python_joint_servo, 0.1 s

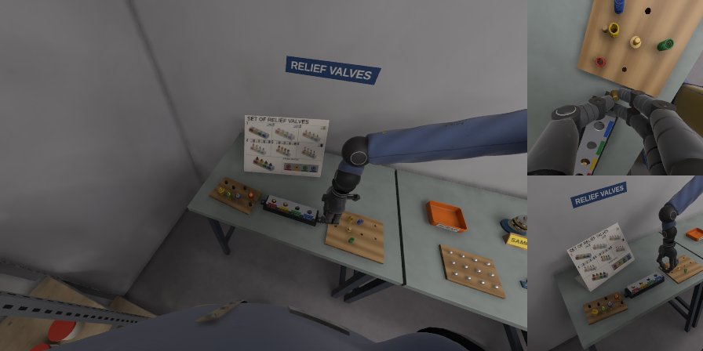R joints 93 43 -121 124 -64 -15 -16, 562 -217 74, 1 0 -100, -100 -6 -1, 1, tips 0 -13 176, 15 12 179, -15 9 177. Torso joints 863. Base. Camera 132 0 825, 64 8 -77, 12 -99 -1
arm.servo_j([1.616, 0.749, -2.106, 2.168, -1.126, -0.260, -0.276])
arm.gripper.move(0.001)
arm.move_thumb(0.000, -0.013, 0.176)
arm.move_index(0.015, 0.012, 0.179)
arm.move_middle(-0.015, 0.009, 0.177)
torso.move(0.863)
base.move(0.000, 0.000, 0.000)

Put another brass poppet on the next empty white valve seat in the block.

arm.servo_j([1.619, 0.641, -2.065, 2.135, -1.150, -0.221, -0.156])
arm.gripper.move(0.000)
arm.move_thumb(0.000, -0.011, 0.175)
arm.move_index(0.015, 0.008, 0.177)
arm.move_middle(-0.015, 0.008, 0.177)
